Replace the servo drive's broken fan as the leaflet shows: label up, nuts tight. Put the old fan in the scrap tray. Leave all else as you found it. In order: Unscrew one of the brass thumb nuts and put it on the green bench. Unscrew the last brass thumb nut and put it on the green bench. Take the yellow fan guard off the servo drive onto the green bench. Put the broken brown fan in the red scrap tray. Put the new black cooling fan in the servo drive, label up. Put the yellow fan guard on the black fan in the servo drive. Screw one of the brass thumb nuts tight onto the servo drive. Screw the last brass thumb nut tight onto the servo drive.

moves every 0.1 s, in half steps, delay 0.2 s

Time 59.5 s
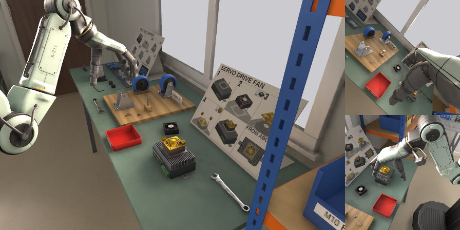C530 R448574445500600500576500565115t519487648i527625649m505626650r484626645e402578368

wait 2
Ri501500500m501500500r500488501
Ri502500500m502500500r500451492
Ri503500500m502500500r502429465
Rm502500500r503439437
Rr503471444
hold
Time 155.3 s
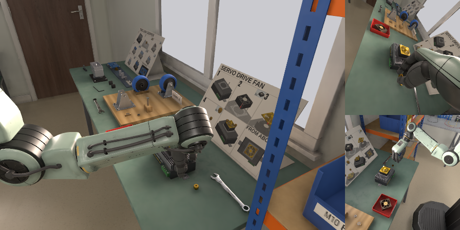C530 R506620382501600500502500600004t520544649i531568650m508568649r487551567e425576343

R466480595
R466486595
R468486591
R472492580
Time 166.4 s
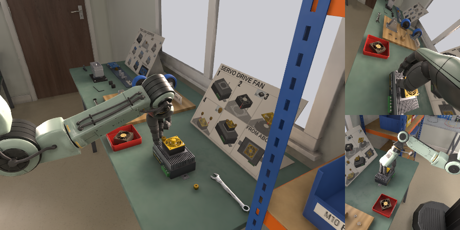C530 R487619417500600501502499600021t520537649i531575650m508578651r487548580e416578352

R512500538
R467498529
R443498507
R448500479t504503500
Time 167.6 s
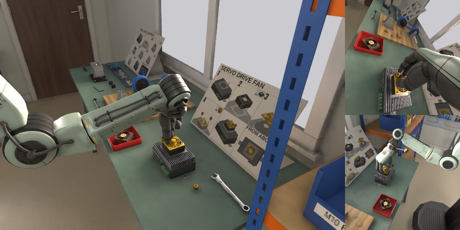C530 R496620421499600500502500600020t520537649i531576650m508575650r487548580e423576355

R476500457t503505499
R533502468t501501500
R577502497
R564500521
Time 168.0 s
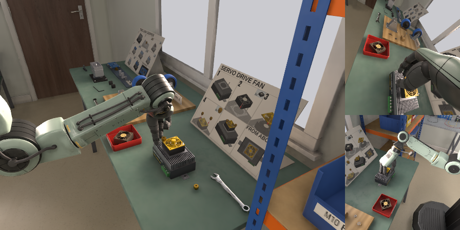C530 R486619418501600500502500600020t519537649i531575650m508575650r487548580e414579351

R512500538
R464498529
R443498507
R448500477
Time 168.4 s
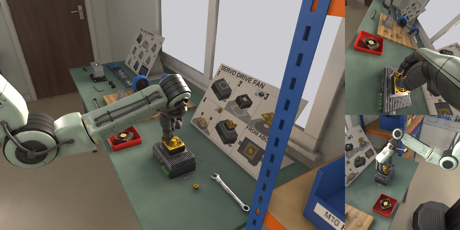C530 R495620422500600500502500600020t519536649i531576650m508575650r487548580e421576355

R476500457t502505499
R535502470t500501499
R574502494
R549500511
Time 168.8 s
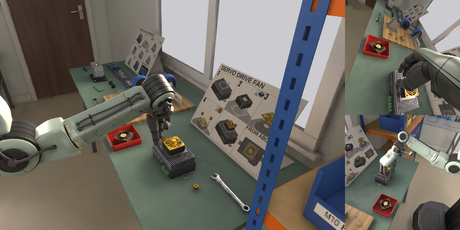C530 R486619418501600500502500600020t520536649i531575650m508576650r487548580e414579351

R497500518499496498500
R479498513499470498500i499495500
R488498505500442500500i500498500
R503498503500430500500i500499500
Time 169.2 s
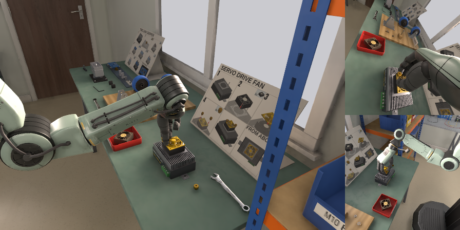C530 R494620419500600500500500600020t519537648i531576650m508575650r487548580e421577354

R507500502500432500500i500501500
R504500502500458503500
R500498500500486503500
R496496498500498500500t500500501
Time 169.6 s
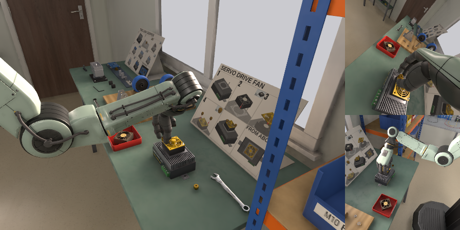C530 R493620420501600500451500587019t520537648i531575650m508575650r487548580e434570361

R500498500
hold
hold
hold
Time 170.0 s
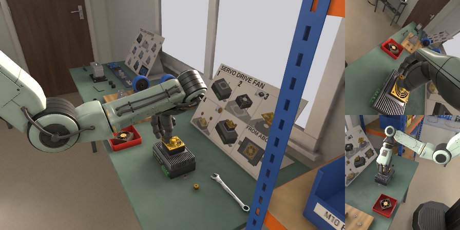C530 R492620420500600500449500586019t519537649i530575650m508575650r487548580e435570361

R501500502
hold
hold
hold
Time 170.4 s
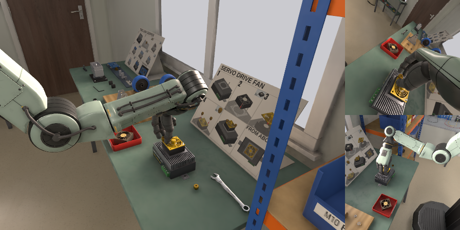C530 R493620420500600500449500586019t519537649i530575650m508575650r487548580e435569361

R499500498t500505500i500496500m500497500
R497500497t500506500i500494500m500495500
Rt500506500
Rt500506500i500494500m500495500
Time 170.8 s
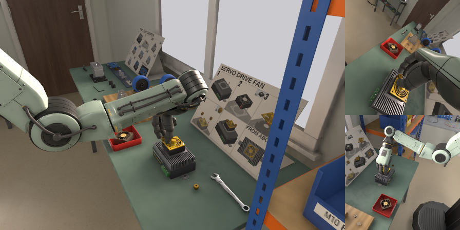C530 R493620420500600500449500586018t519538649i531575650m508574650r487548580e435569361

R500502500t500501500m500495500
Ri500499499m500495500
R500502500t500507498i499496499m500498499
Rt502518494i498492497m500495497r500500497
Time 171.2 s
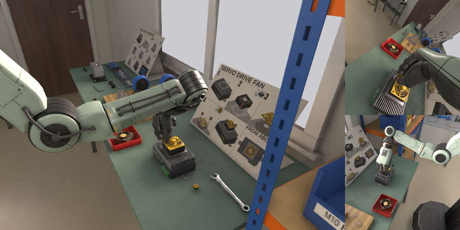C530 R493620420500600500449500586007t519542650i531569651m508568650r487548580e435569361

Rt503527491i498487496m499491495r500500496
Rt503525491
R500500500500504500500t503519493i498490496m499493496r500500496
R498500501500530500500t503521493i497489496m500492496
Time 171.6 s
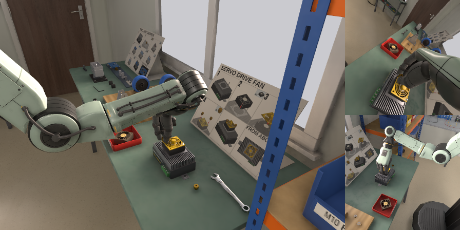C530 R493620420500600500449500586003t519545649i531568650m508567650r487548576e435570361

R497500503500558500500t503523491i497487495m500493496r500500497
R497500503500572500500t504525490m500492496r500501497
R497500503502574499500r500501497
R498500504502574499500i496488495r500501497
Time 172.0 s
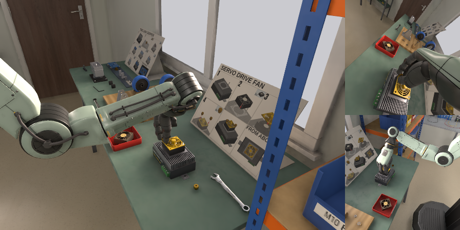C530 R493620419500600500470500595001t517546649i532567650m508565648r487548573e429573358

R498500504502572499500r500501497
R498500504500570497500
R501500504500568497500
R501500504502566499500r500502499
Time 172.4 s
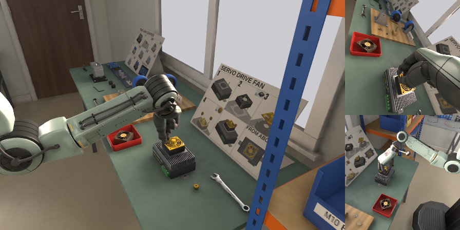C530 R492620419499600500524500597000t515546648i532566650m508566648r487550569e414579352

R501500504502564499500
R503498503499550498500
R503498503499526498500
Rt511525491i497490496m499488495
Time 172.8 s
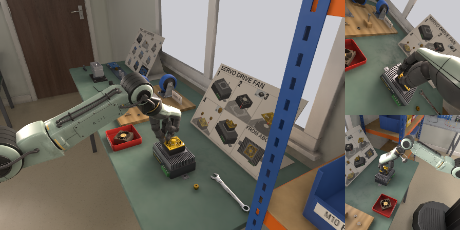C530 R492620420500600500571500570001t513546648i531565649m508568649r487552568e403581349

hold
hold
Rt506514496i498494498m500495498
Rt500501500i500499500m501502501
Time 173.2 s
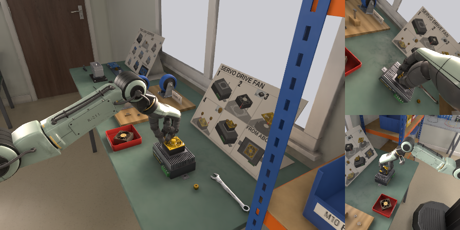C530 R492620420500600500576500565000t513547648i531565649m507566649r487552568e403581349

Rt500499500i500500499m501503501
Rt500499500m501504501
Ri499501499m500504500
Rt501500499i499501500
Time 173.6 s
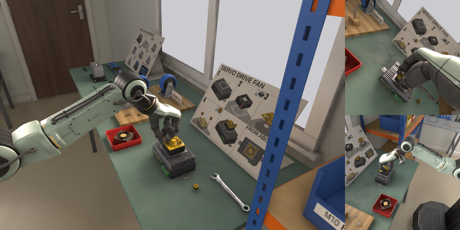C530 R492620420500600500576500565003t512544648i532567649m507566649r487552568e403581349

Rt501497499i500504500m500506499
R500498500t505491500i500509501m500509501r500498505
Rt507490500i500511500r500499506
R500498500t506493501i499507501m501504501r500499506
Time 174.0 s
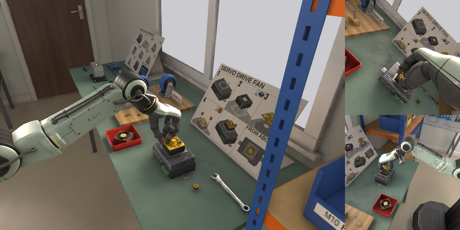C530 R492620420500600500576500565013t513540648i532571649m508574649r487552568e403581349

R500484500t503499500i499502500m501500500r500499506
R502468496r500498505
R512462484500496500500r500498505
R526466466500492500500
